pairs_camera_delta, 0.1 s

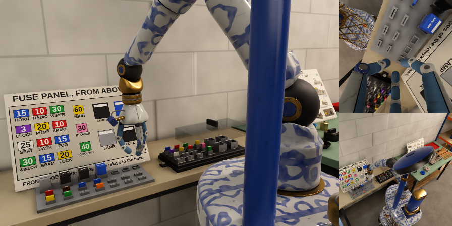R -106 115 818, 4 97 23, -47 -18 87, 25, tips 0 -21 147, 18 11 147, -18 10 146. Base. Camera 376, -3 -97 -22

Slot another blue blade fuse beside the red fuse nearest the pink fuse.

position x=-46 y=+9 z=-32 rotation rx=-0.1 ry=-0.2 rz=+0.3 grip=+1 thumb thumb_x=+0 thumb_y=-1 thumb_z=+0 index index_x=+0 index_y=+0 index_z=+0 middle middle_x=+0 middle_y=+0 middle_z=+0 | base forward=+0 left=+0 turn_left=+0.0
